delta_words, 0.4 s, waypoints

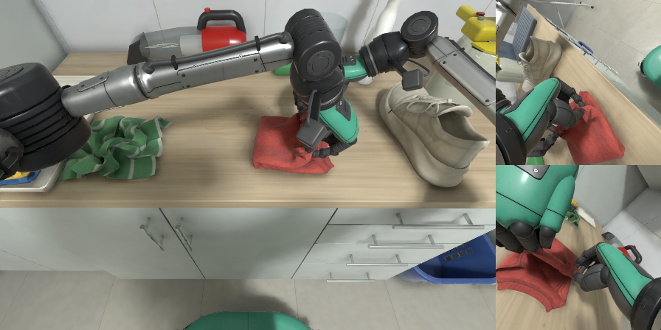R 137 349 421, -25 97 4, -96 -25 14, 0, tips 16 45 121, 21 61 125, 4 60 124, -12 57 122, -28 58 109. L 127 347 300, -23 94 25, -96 -25 9, 0, tips 13 -40 122, 21 -53 124, 6 -45 62, -10 -43 56, -22 -42 51. Base. Head 0 46. Camera 1292, 0 80 60, 100 0 0

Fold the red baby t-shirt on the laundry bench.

R right 10 down 13 near 1 tipaway 0 close 1t501511495i500490497m500496498r500501500l500500500 L right 10 down 14 near 2 tipnear 1t505484493i499517492m500501501r500500500l500500500 B500500500
